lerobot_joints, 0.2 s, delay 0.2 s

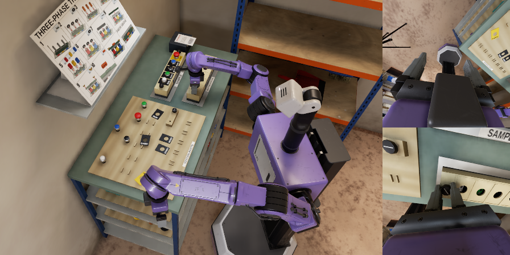R joints 126 117 72 113 -45 -140 -120, 305 -565 88, 0 0 -100, -15 -99 0, 23. L joints 148 5 24 61 20 -111 55, 564 160 320, 0 0 -100, 0 -100 0, 94. Torso joints 725. Base. Camera 568 611 1397, -13 -58 -81, -98 18 3
{"right_j1.pos": 125.7, "right_j2.pos": 117.0, "right_j3.pos": 72.0, "right_j4.pos": 112.8, "right_j5.pos": -45.1, "right_j6.pos": -140.3, "right_j7.pos": -120.2, "right_grip.pos": 25, "left_j1.pos": 148.4, "left_j2.pos": 4.8, "left_j3.pos": 24.2, "left_j4.pos": 60.9, "left_j5.pos": 19.9, "left_j6.pos": -111.1, "left_j7.pos": 54.6, "left_grip.pos": 100, "t1.pos": 725.3, "forward.pos": 0.0, "left.pos": 0.0, "turn_left.pos": 0.0}

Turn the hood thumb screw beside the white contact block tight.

{"right_j1.pos": 111.7, "right_j2.pos": 115.7, "right_j3.pos": 81.2, "right_j4.pos": 112.9, "right_j5.pos": -47.4, "right_j6.pos": -130.3, "right_j7.pos": -66.0, "right_grip.pos": 14, "left_j1.pos": 148.4, "left_j2.pos": 4.8, "left_j3.pos": 24.2, "left_j4.pos": 61.0, "left_j5.pos": 19.8, "left_j6.pos": -111.1, "left_j7.pos": 54.6, "left_grip.pos": 100, "t1.pos": 725.3, "forward.pos": 0.0, "left.pos": 0.0, "turn_left.pos": 0.0}
